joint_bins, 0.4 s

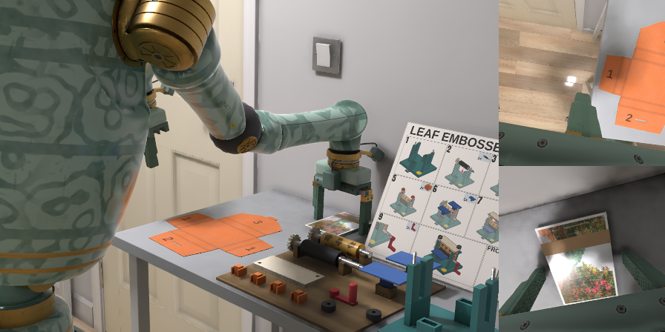R joints 58 -8 41 53 113 108 140, 600 -327 14, 0 1 -100, -35 -93 -1, 110. L joints 74 24 -81 105 89 -107 87, 482 52 122, 20 -6 -98, -42 -91 -3, 0. Torso joints 253. Camera -857 -823 558, 87 42 -27, 44 -90 1

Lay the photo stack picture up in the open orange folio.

130 129 128 125 127 128 131 247 128 128 128 128 128 128 128 0 128
